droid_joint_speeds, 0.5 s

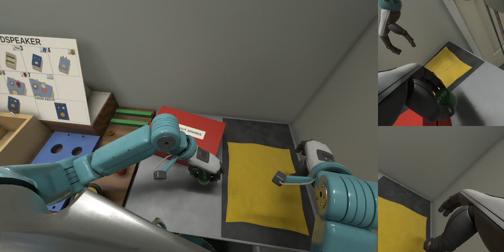R joints 7 1 -19 136 -19 -88 17, 440 -164 183, 24 -2 -97, 97 -10 24, 65, tips 15 7 124, 21 87 126, 4 87 125. L joints 20 29 -39 126 46 -79 -20, 335 65 103, 0 0 -100, -28 96 0, 35, tips 15 -21 124, 21 -71 125, 4 -72 125. Torso joints 310. Base. Head 24 53. Camera 135 30 618, 56 24 -79, 40 -92 0

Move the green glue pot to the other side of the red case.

[0.00, 0.00, 0.00, 0.00, 0.00, 0.00, 0.00, 0.32, 0.000, 0.000, 0.000, 0.000, 0.000, 0.000, 0.000, 0.000, 0.000, -0.14, -0.01, -0.09, -0.32, -0.08, 0.35, -0.23, 0.79, 0.000, 0.000, 0.000, 0.000, 0.000, 0.000, 0.000, 0.000, 0.000, 0.000, 0.000, 0.000, 0.000, 0.00, 0.00]
